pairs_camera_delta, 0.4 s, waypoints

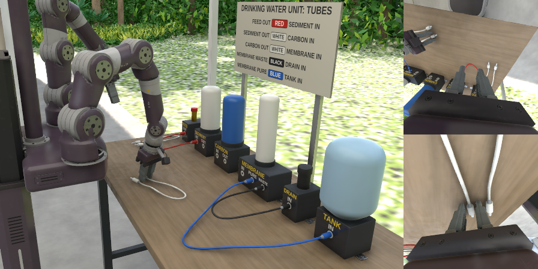R -214 158 1463, -26 84 47, -61 24 -75, 25. L -364 -144 1613, 27 94 23, -41 -10 91, 28. Base. Camera 636, 2 -95 -32

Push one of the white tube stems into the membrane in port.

R: position x=+0 y=+0 z=+0 rotation rx=-0.2 ry=+0.5 rz=-0.2 grip=-25 | L: position x=+0 y=+0 z=+0 rotation rx=+0.4 ry=+0.3 rz=-0.1 | base forward=+0 left=+1 turn_left=+0.0
